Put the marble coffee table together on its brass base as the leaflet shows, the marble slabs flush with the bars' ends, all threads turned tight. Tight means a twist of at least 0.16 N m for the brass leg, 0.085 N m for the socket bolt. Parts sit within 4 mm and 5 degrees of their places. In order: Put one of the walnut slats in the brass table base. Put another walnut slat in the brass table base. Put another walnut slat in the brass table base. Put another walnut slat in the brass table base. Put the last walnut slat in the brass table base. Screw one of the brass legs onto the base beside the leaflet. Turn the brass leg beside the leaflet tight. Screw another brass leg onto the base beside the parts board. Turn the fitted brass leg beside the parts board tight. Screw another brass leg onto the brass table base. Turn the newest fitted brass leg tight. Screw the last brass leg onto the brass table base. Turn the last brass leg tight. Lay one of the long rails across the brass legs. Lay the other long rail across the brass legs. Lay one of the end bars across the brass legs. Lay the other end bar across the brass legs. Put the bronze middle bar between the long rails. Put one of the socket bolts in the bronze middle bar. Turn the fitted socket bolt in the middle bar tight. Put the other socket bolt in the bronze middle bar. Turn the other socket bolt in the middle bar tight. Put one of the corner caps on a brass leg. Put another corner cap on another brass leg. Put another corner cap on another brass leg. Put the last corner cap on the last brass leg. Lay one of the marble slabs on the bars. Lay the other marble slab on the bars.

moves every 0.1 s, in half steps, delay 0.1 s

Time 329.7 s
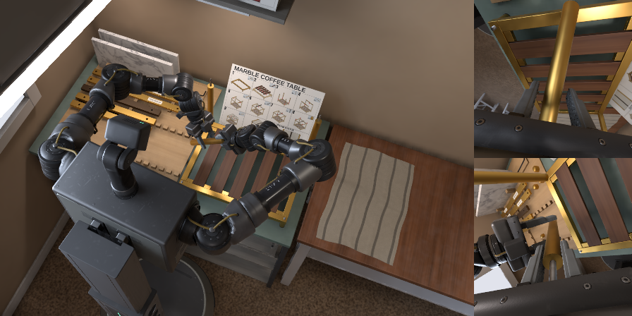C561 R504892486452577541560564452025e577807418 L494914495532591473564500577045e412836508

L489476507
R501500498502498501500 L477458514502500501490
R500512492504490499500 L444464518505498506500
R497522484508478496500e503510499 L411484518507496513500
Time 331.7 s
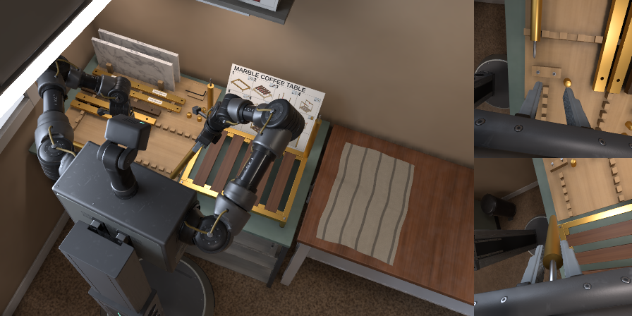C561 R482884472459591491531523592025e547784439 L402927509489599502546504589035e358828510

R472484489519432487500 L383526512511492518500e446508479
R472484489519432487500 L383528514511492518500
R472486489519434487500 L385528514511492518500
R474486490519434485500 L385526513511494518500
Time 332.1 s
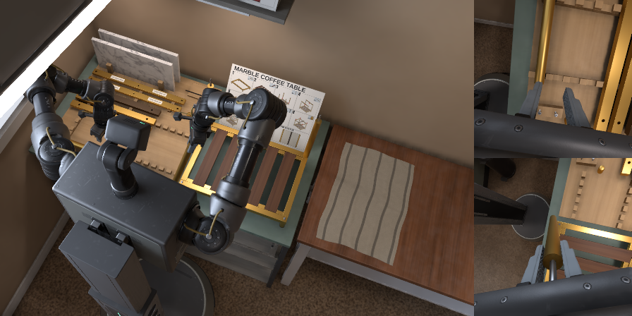C561 R475881470476596487480508598025e528774443 L375934512475596509540502591035e343830505

R476486490517434484500e424466504 L388526511511494518500
R475486492517432484500e432474502 L392528511509492518500
R473490494517432486500e441486503 L420538509509494513500
R474496496517436486500e449494503 L451542504506496508500
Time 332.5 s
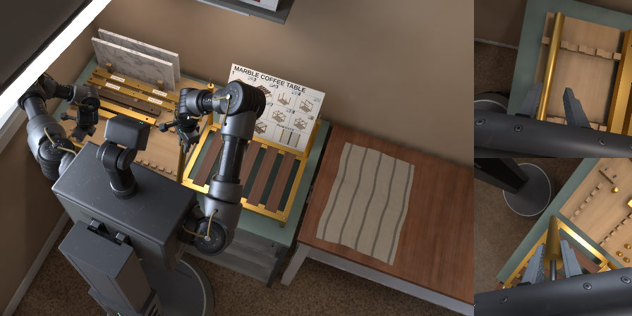C561 R470878468492599492438501578025e514768443 L353940514463592513536501593035e336833500

R482516497511454491500e469516513 L481528500
R490532497506474494500e487536523 L496510501
R499528497503490499500
R501512498
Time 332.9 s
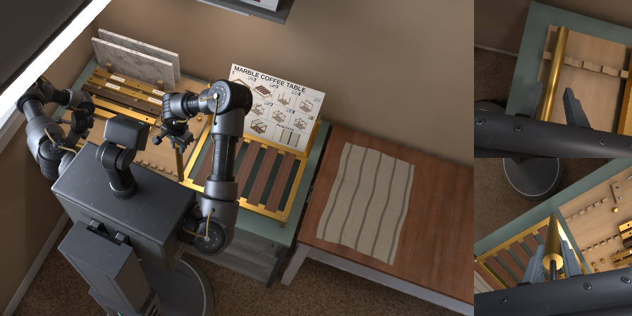C561 R466881467500600498419501558025e510771445 L348945515461591515535500594035e336835499

hold
R499498497
hold
hold
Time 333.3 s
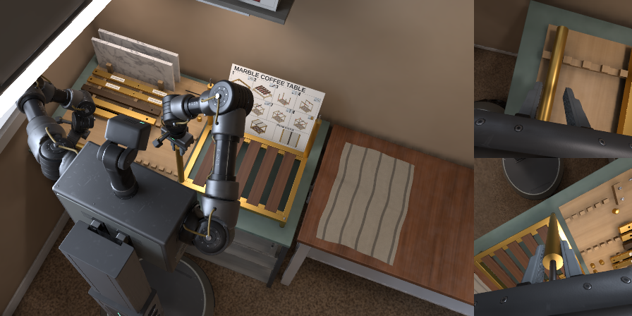C561 R466883467500600499418500557025e510773446 L349945515461591515535500594035e336835500

hold
hold
R500498500
hold
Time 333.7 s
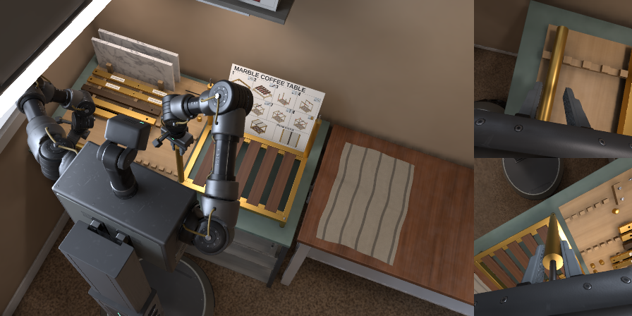C561 R466883467500600499418500557025e510773446 L349945515461591515535500594035e336835499

hold
hold
R501508498501498498500
R503518497503498499500
R501520496
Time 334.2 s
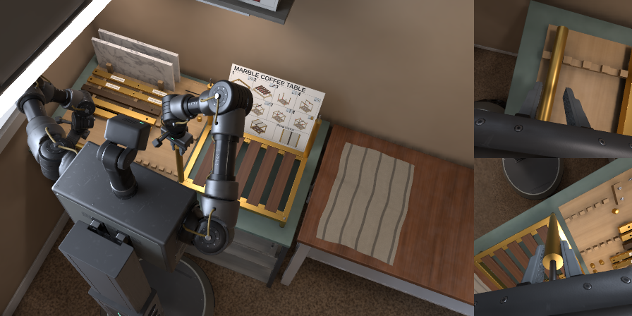C561 R466884467500600499418501557025e509774447 L349945515461591515535500594035e336835499

R501516498e508522509
R501512498e512524510
R501512498500508500500e514526510
R500506500500546500500
